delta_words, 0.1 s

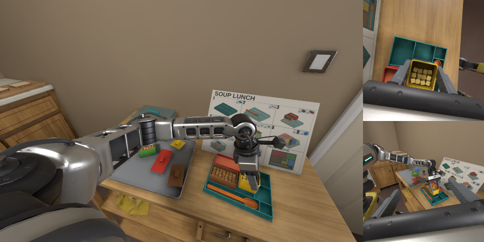R 371 157 -41, -61 15 78, 75 -21 62, 110. L 248 418 271, 37 91 -19, -43 -1 -90, 57. Base. Head 37 34. Camera 1304, 0 56 83, 100 0 0

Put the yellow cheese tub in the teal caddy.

R right 0 L down 23 tipaway 0 close 6 B500500500 E499500
